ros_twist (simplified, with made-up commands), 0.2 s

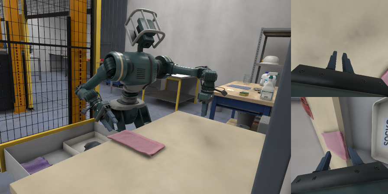R 284 -356 200, 82 18 -54, -53 -12 -84, 55. L 526 83 264, 0 1 -100, 21 -98 -1, 18. Base. Camera 1024 -820 568, -72 65 -24, 66 75 8

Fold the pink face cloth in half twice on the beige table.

right_twist: {linear: {x: -0.037, y: 0.014, z: -0.086}, angular: {x: 0.10, y: -0.58, z: -0.01}}
right_gripper: {position: 0.055}
left_twist: {linear: {x: 0.000, y: 0.000, z: 0.000}, angular: {x: 0.00, y: 0.00, z: 0.00}}
left_gripper: {position: 0.018}
cmd_vel: {linear: {x: 0.000, y: 0.000}, angular: {z: 0.00}}
